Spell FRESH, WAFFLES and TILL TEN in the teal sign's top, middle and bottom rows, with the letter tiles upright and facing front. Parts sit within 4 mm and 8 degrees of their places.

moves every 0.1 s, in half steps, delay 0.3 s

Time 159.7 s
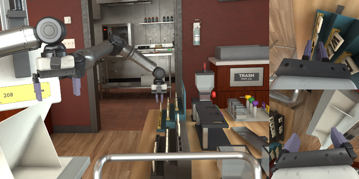C511 R444541439500600500412500452094e364511437 L529604672500600500599500489018e464512656

L499494382e530458468
L499494382e536462464
L499494382
L499494382
L499494382
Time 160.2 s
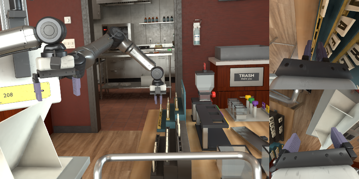C511 R444541439500600500412500452094e364511437 L527602645500600500599500489018e468499649

L499494382
L499494382
L499494382
L499492382
L499492382
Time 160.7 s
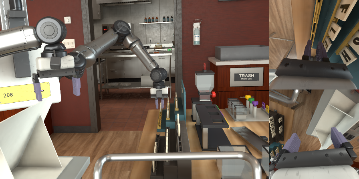C511 R444541439500600500412500452094e364511437 L527601618500600500599500489018e476495642

L499494382
L499494380
L499494382
L499494382
L499494382
